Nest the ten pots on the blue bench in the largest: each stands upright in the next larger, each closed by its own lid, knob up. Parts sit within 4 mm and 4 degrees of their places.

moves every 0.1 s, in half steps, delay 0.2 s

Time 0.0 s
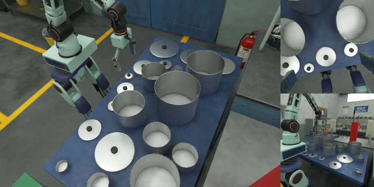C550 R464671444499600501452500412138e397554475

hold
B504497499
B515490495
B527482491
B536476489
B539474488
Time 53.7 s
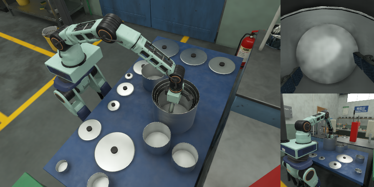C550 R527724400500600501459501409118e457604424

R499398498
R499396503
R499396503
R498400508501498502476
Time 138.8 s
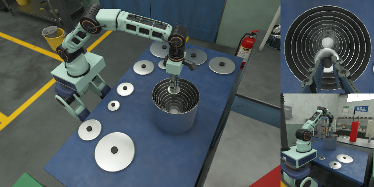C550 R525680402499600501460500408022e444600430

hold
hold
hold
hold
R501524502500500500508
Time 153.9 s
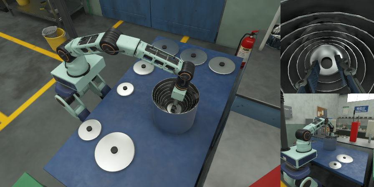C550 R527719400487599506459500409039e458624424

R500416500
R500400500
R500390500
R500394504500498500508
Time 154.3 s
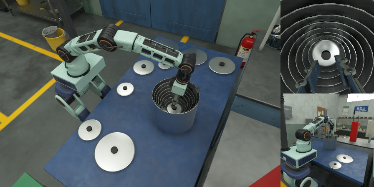C550 R527703400487599505459500409039e455618426

R499408522500496500500
R498426545500492500500
R497458575499486498500e481452527
R499490598499482498500
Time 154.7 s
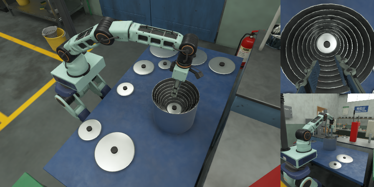C550 R527682405488599505462500408039e453611430

R497504608499480498500
R498508609501478497500
R497510608500478496500
R498516605500480496500
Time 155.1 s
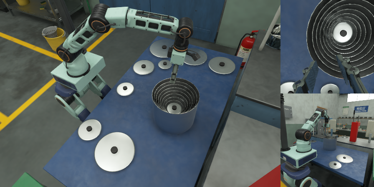C550 R526682427489599502476499403047e448601438

R498528605501480497500
R497540599501480497500
R497550594501482497500
R497554594502482496500
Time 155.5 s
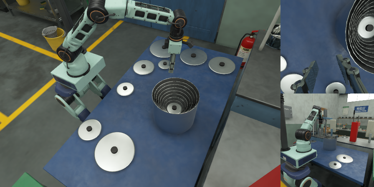C550 R526688450492600500491499400047e447596447

R498556593502482496500
R497556592501484497500
R497558594501482497500
R497556592500482496500
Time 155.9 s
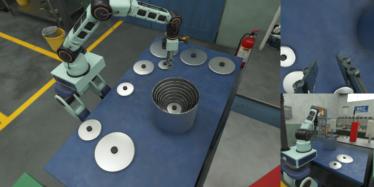C550 R525699468494600500503500400047e449597452

R496556593502482496500
R497556594502482496500
R497556592502482496500
R497556592502482496500
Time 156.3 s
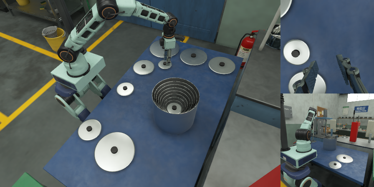C550 R524713490496600499519500402047e455602462

R497554587500484496500
R497550583500484496500
R499536563502488496500e517528525
R499524542503492498500
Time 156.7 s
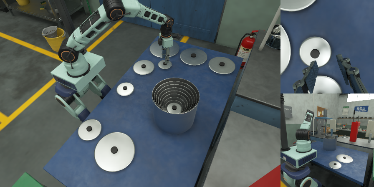C550 R524723508498600499530500405047e459608470

R499512519
hold
R500500500
hold
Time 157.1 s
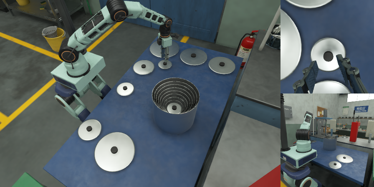C550 R523728515500600500535500406047e461612474

R500504500
R502516496
R503530494
R504538495
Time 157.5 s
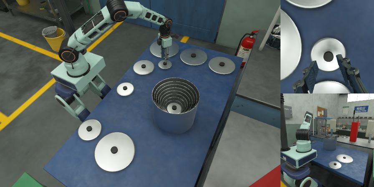C550 R523729515500600500534500406047e461612474

R502538499
R500530500
R502518499
R500510500
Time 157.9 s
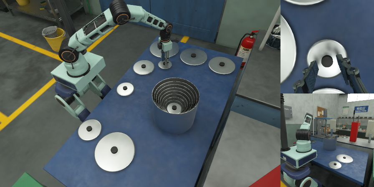C550 R524737515499600500534501406047e464617475

hold
hold
R499498498499500498470
hold
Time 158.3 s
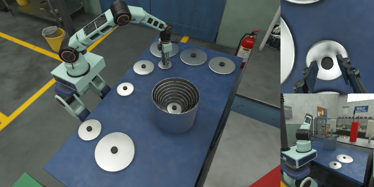C550 R524738515500600500534500406047e464618475

hold
hold
hold
hold
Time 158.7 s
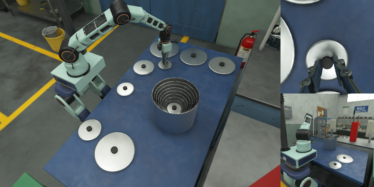C550 R524738514500600500535500406026e464617475

hold
hold
R500486500
R500472500
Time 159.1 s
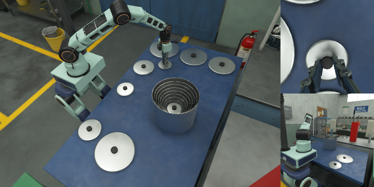C550 R524738514500600500534500406026e464617475

R500468500
R500474500
R500486500
hold
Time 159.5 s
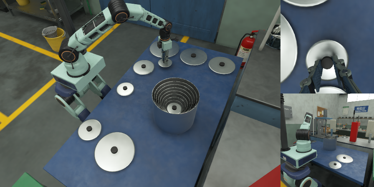C550 R524732514500600500534500406026e462614475

hold
R501484481500504500500
R502468460500508500500
R501452437501512502500
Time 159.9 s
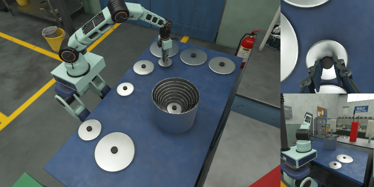C550 R524731513500600500533500406026e462613474

R503444425501514502500
R501438418500516500500
R500436417498516501500
R500438417499516503500
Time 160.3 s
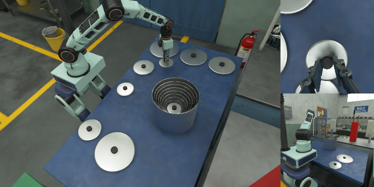C550 R525721500500600501525500403026e458607467

R503438417499516503500
R503438417498516501500
R502436416500516500500
R502438416500516500500
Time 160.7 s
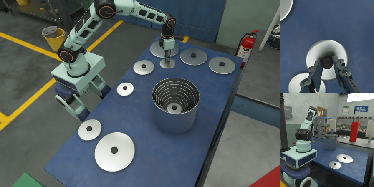C550 R525705480500600500512500401026e449597457

R501438418498516501500
R501438418498516501500
R500438417500516500500
R501442414500516500500
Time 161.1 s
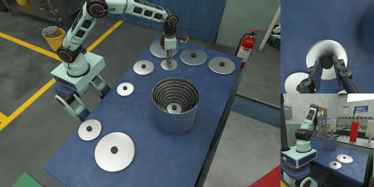C550 R525693464500600500501500400026e445593452

R502448411498518501500
R502464407499518503500e496504465
R501476402501518502500e499510462
R501488398500520500500e501514465
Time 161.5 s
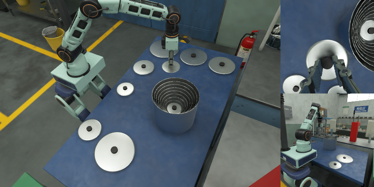C550 R526680442500600500486500401026e440591445

R501492398499520498500e503516466
R503494397497520499500
R502496395498520501500
R502502404500520500500
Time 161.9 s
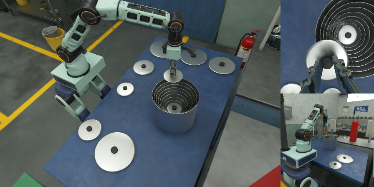C550 R526678422500600501473500404026e441594439

R502510416500518500500
R500520440497512499500
R500526468497506499500
R500516488
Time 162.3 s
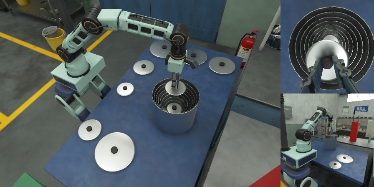C550 R526680402499600501460501409026e444601430

hold
hold
hold
R500500500
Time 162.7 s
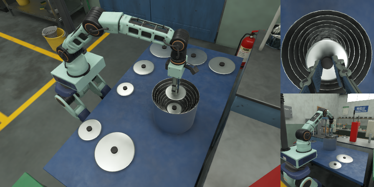C550 R526682400500600500459500409026e445602429

hold
R500504500500500500508
R500526500
R498552501
R498574501
R499582498
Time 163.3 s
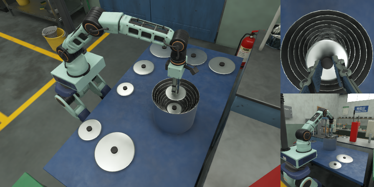C550 R526686400500600500459500409027e445603429

R499588498502500499500
R500584500
R498566501
R498546501
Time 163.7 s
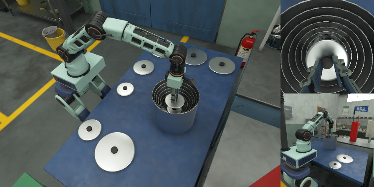C550 R526705400499600501459500409027e448608426

R500522500
R500506500
hold
hold
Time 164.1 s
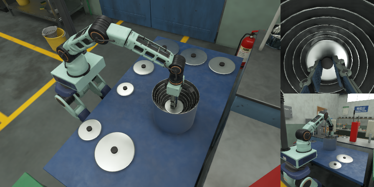C550 R526713400500600501459501409027e449610426

hold
R500504500
R503510501497500499500
R503512501
R500510500
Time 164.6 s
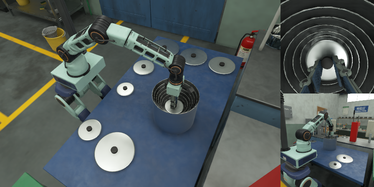C550 R526713400500600501459501409027e449610426

hold
hold
hold
R500502500500500500514
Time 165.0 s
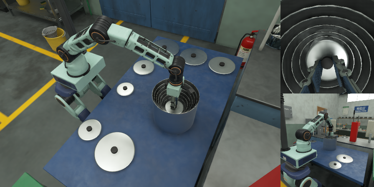C550 R526715400500600500459500409027e450610426

hold
hold
hold
hold
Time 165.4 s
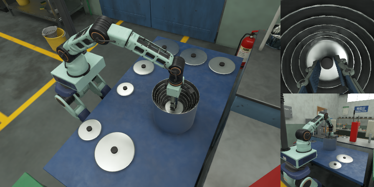C550 R526716400500600500459500409040e450610426

hold
R500474500
R500442500
R500414500
R500398500
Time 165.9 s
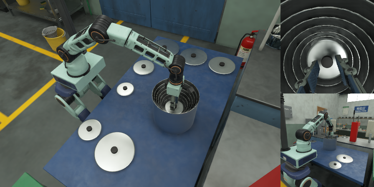C550 R526712400500600500459500409041e449609426

R498392504
R491396508501498502508
R468422525502496503500
R444454544502492503500
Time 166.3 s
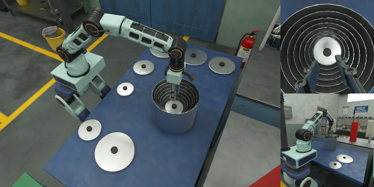C550 R525687401500600500459500409041e444601430

R426482559502490503500e438438524
R419500568503488505500e437442527
R416510567501488506500e440448532
R415514570501488506500
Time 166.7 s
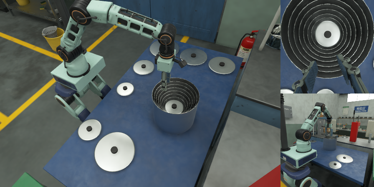C550 R513681411499600500465500406049e434591434

R416528567504490507500
R422542561504490507500
R427556558501490506500
R432562558500490504500
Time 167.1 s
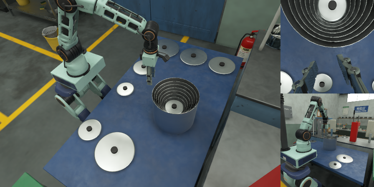C550 R494686425495600501473500404049e421580442

R432566555503490505500
R433568552503492505500
R432568555502492503500
R432566555500490504500
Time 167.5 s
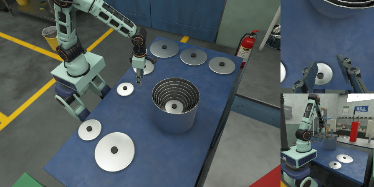C550 R479700438492600501480500402049e416577446

R431566553500490504500
R434566554502492503500
R436564553502492503500
R438560549502492503500
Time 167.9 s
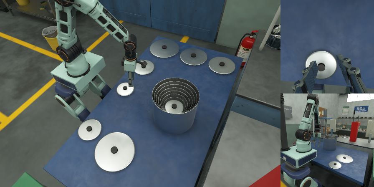C550 R462717451489599501488500401049e418577449

R453546539502494503500
R470530524501496502500
R485514511501496502500
R496504505
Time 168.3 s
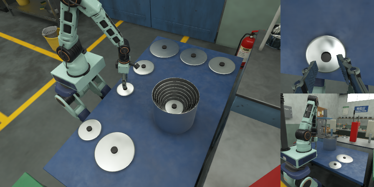C550 R452727459486599501493500400049e423579451

hold
R500500500
R501502497
R501516497
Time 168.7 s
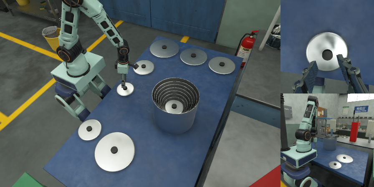C550 R451728460486599501493500400049e424579451

R501530497
R501538497
R501538497
R500530500
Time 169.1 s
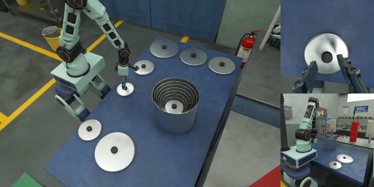C550 R451733459486599501493500400049e429583449

R500520500
hold
R500502500
hold
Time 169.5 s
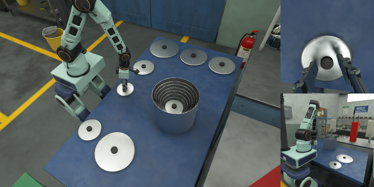C550 R451738459486599501493500400049e434586449

R500500500498500501470
hold
hold
hold
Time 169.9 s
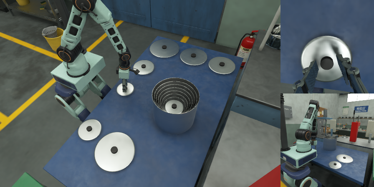C550 R451738459486599501493500400037e434586450

hold
hold
hold
hold
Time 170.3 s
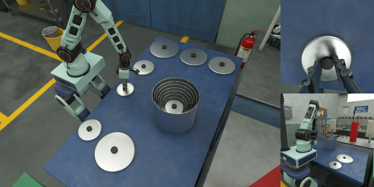C550 R451738459486599501493500400028e434586450

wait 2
R500486500
R500470500
R500468500
R500474500
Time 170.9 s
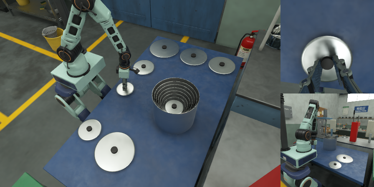C550 R451735459486599500493500400028e431584450

R500486500
hold
hold
R513482490500502500500
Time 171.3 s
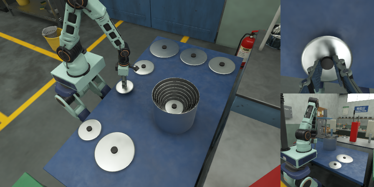C550 R451731459486599501493500400028e428581450

R527462480500504500500
R539442468500506500500
R549432460500508500500
R552424458500508500500
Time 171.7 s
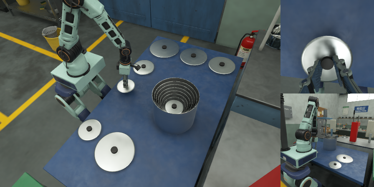C550 R456724455486599501491500400028e422579449

R554424457500506500500
R554424457500506500500
R554424457500508500500
R554424457500508500500
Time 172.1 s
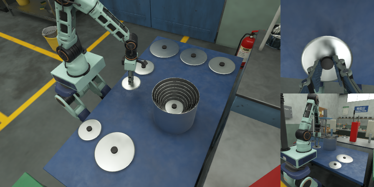C550 R468707446486599502485500401028e416576449

R556426456500508500500
R556426456500508500500e506506483
R555428455500508500500
R560438452498508501500
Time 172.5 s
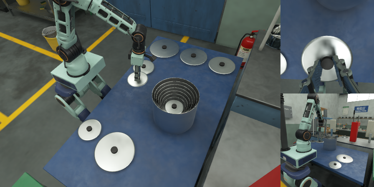C550 R480690437486599503479501402028e415577447

R567450448498508501500
R574470441500510500500
R579486436499512498500
R581496437499512498500
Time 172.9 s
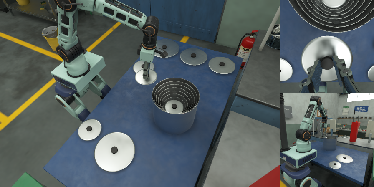C550 R495679425486599504473500404028e424582441

R580498438499510498500
R581496437499510498500
R580498438499512498500
R575506443497510499500
